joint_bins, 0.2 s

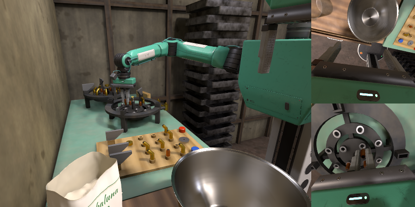R joints 111 61 -118 89 -80 81 -29, 612 -460 130, 0 0 -100, 81 -59 0, 13. L joints 137 51 -112 105 122 -98 50, 507 276 377, 0 0 -100, 0 -100 0, 110. Torso joints 572. Base. Camera 828 445 420, -38 -87 -32, -92 40 0

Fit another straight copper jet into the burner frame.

126 128 128 128 128 126 128 1 128 128 128 128 128 128 128 255 128 128 128 128
